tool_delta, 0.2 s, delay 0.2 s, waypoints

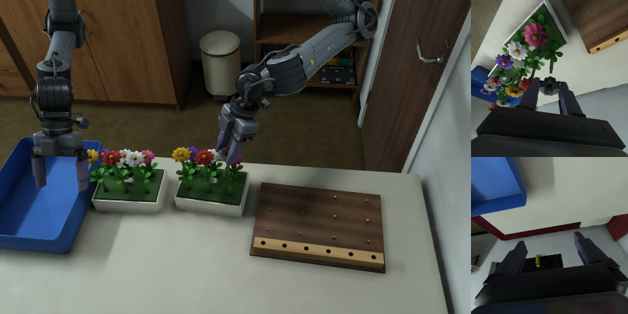R -446 745 574, -7 82 -57, 99 0 -12, 94. L -62 782 684, -36 91 -23, 54 0 -84, 39. Base. Camera 1787, -4 76 65, 100 5 0

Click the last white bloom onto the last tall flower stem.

R501500500 L501500502499500499496 B500500500
